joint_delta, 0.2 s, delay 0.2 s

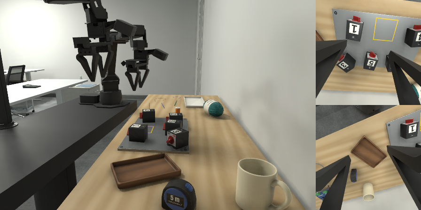R joints 49 7 78 2 92 49, 320 -158 277, 2 7 -100, -1 100 7, 58. L joints 53 28 59 0 94 50, 356 82 211, -1 1 -100, 5 100 1, 66. Camera 612 -714 341, -21 95 -24, 98 22 0

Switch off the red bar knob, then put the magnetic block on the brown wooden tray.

R511466662429189518482 L483513513471397382500
